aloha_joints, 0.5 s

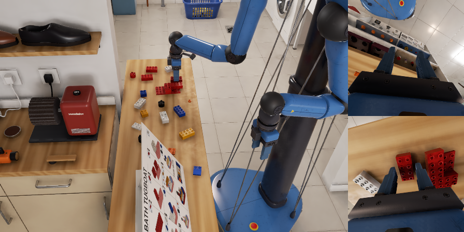R joints 52 2 92 0 -93 -34, 307 -503 33, 0 0 -100, 30 95 0, 44. L joints 0 -31 141 0 -110 0, 235 216 157, 0 0 -100, 0 100 0, 49. Torso joints 832. Base. Camera 791 863 1034, -24 -71 -67, -94 33 0
[-0.002, -0.543, 2.465, -0.002, -1.923, 0.002, 0.53, 0.902, 0.027, 1.603, 0.001, -1.631, -0.597, 0.46, 0.832, 0.000, 0.000, 0.000]

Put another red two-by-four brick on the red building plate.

[-0.003, -0.543, 2.465, -0.002, -1.923, 0.003, 0.53, 0.904, 0.027, 1.602, 0.001, -1.632, -0.598, 0.00, 0.832, 0.000, 0.000, 0.000]
